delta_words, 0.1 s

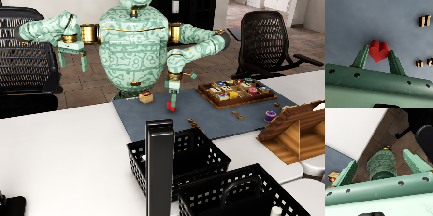R -403 487 1242, 0 100 -1, -93 0 37, 110. L 69 619 1162, 0 100 0, -9 0 -100, 46. Base. Camera 681, 1 49 87, 100 -3 0

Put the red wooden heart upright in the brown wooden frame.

R away 1 L right 21 up 33 away 12 cw 2 close 10
